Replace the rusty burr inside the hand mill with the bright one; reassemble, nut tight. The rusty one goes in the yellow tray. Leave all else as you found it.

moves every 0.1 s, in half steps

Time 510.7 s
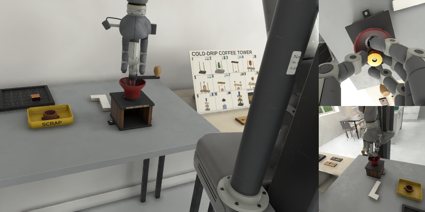C525 R487572467500600500506500600020t500483674i530505672m500525679r470504672e554469403

R499496506500598500500t500526487m500472491r500499500
R501496506500598500500i500498500r500498500
R501498506500600500500
R503498506500600500500
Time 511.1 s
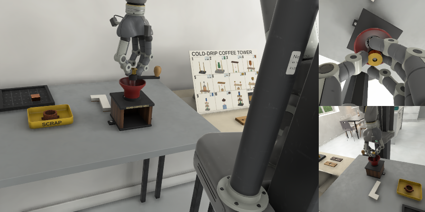C525 R486572467500600501572499570019t500483674i530503672m500526679r470502672e552469402

R505498505498600500500t500526487m500470490
R505498505498600502500
R507498503500600502500
R507498503500598500500
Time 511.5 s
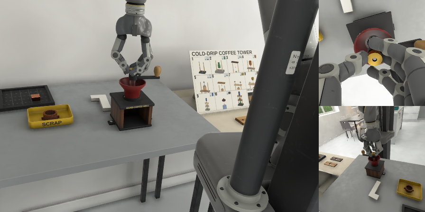C525 R486572468500600501600500503019t500483674i530503672m500525680r470502672e551469400

R507498503498594500500e488502488
R507498503500586500500
R508498501500578500500t500526488m500470488
R511498504500570500500
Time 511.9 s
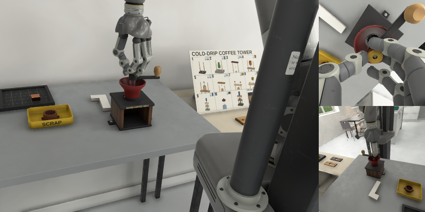C525 R485572467500600500582500443018t500483674i530503672m500525680r470502672e548470398

R513498506500560500500t500524488m500472489
R513498506500550500500
R515498506500530500500t500524489i500501500r500501501
R515498506502512500500t500525487i500502501m500477492
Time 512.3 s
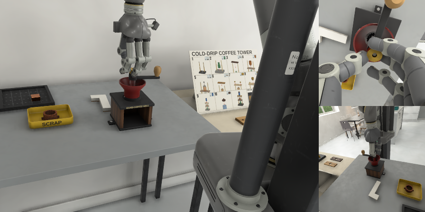C525 R485572468500600499558500419018t500483675i530502672m500524680r470502672e547470398

Rt500525488m500478492r500501501
Rt500524488i500503501r500501500
Rt500518492i500502501m500483495r500501500
R517498505t500506498i500501500m500494499r500501500
R517496505t500499500m500501500
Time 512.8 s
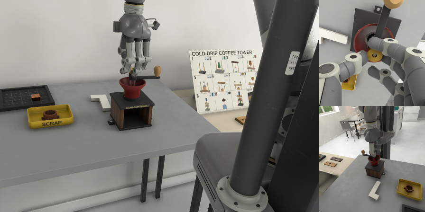C525 R485572468500600500558500418020t500482675i530503672m500525680r470503673e547470398

Rt500498499i500502500m500502499r500502500
R511496502500502500500t500498499i500503500m500502499r500503500
R504484499t500498499i500505500m500504499r500504500
R502466500t500489500i500519504m500509499r500519503
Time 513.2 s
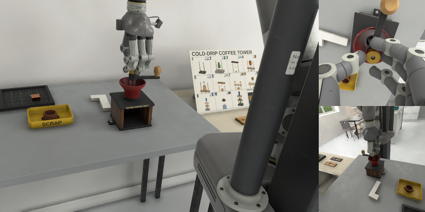C525 R487569468500600500557500418028t500477675i530507672m500528679r470507673e548469397

R500436498t500478500i500529505m500515499r500525504
R498412498t500483500i500526504m500510499r500526504
R500408500t500490500i500516502m500504499r500517502
R502418502i500508501r500510501
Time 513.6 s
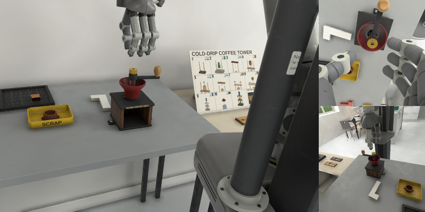C525 R487551468500600500557501418057t500459675i530535677m500539678r470535677e552468395

R500442502i500504501
R500464502
R500486500
R500496500
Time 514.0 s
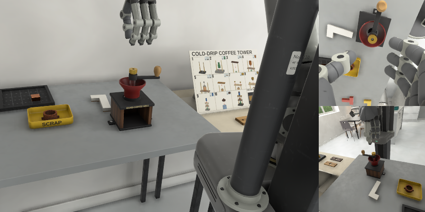C525 R487545468500600500557500418057t500459675i530538678m500539678r470538678e553467395

hold
hold
hold
hold
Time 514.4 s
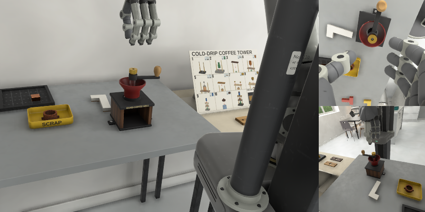C525 R487544468500600500557500418057t500459675i530538678m500539678r470538678e553467395

hold
hold
hold
hold
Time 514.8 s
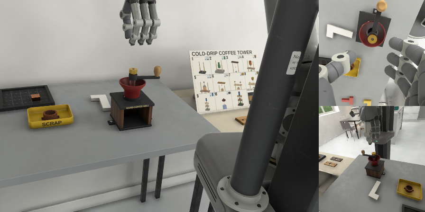C525 R487545468500600500557500418057t500459675i530538678m500539678r470538678e553467395

done
